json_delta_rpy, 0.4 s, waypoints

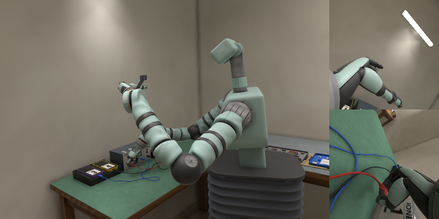R 598 -7 41, 30 -13 -94, 40 92 1, 6, tips 14 25 90, 15 51 92, 5 38 53. L 453 217 496, -7 -100 5, -98 6 -21, 61, tips 13 11 103, 13 -89 104, 5 -37 63. Base. Camera 27 1182 566, 29 -94 -17, -96 -29 -5

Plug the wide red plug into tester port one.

{"right": {"position": {"x": 10.6, "y": -23.4, "z": -10.6}, "rotation": {"roll": 1.6, "pitch": 1.3, "yaw": 0.0}, "grip": 0.00, "thumb": {"thumb_x": 1.0, "thumb_y": 8.1, "thumb_z": -3.9}, "index": {"index_x": 1.5, "index_y": -8.6, "index_z": -4.9}, "middle": {"middle_x": 0.0, "middle_y": 0.0, "middle_z": -0.1}}, "left": {"position": {"x": 0.1, "y": -0.9, "z": 0.1}, "thumb": {"thumb_x": -0.1, "thumb_y": -0.4, "thumb_z": 0.1}, "index": {"index_x": 0.8, "index_y": -0.2, "index_z": 0.4}, "middle": {"middle_x": -0.1, "middle_y": 0.6, "middle_z": 0.5}}, "base": {"forward": -0.1, "left": -0.1, "turn_left": 0.0}}
